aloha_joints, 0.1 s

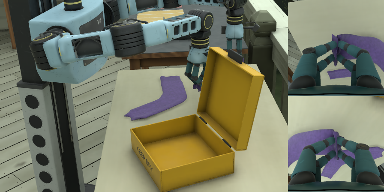R joints 103 7 -100 75 -76 85 17, 494 24 910, 0 0 -100, -66 -75 0, 0, tips 19 -9 128, 19 7 128, -19 8 129, -19 -8 128. L joints 96 45 -92 74 -87 94 -51, 567 291 911, 0 1 -100, 18 -98 -1, 0, tips 18 11 129, 19 -6 127, -19 -9 129, -19 8 128. Torso joints 603. Base. Camera 813 -1422 1572, -31 85 -43, 95 32 -6
[1.675, 0.783, -1.601, 1.285, -1.521, 1.632, -0.887, 0.00, 0.018, 0.011, 0.129, 0.019, -0.006, 0.127, -0.019, -0.009, 0.129, -0.019, 0.008, 0.128, 1.796, 0.129, -1.743, 1.306, -1.323, 1.488, 0.298, 0.00, 0.019, -0.009, 0.128, 0.019, 0.007, 0.128, -0.019, 0.008, 0.129, -0.019, -0.008, 0.128, 0.603, 0.000, 0.000, 0.000]

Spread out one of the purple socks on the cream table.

[1.679, 0.964, -1.587, 1.661, -1.505, 1.639, -0.629, 0.00, 0.019, -0.008, 0.120, 0.019, 0.017, 0.114, -0.019, 0.018, 0.112, -0.019, -0.019, 0.111, 1.827, 0.280, -1.737, 1.622, -1.327, 1.463, 0.418, 0.00, 0.019, 0.007, 0.120, 0.019, -0.018, 0.112, -0.019, -0.019, 0.111, -0.019, 0.018, 0.112, 0.603, 0.000, 0.000, 0.000]
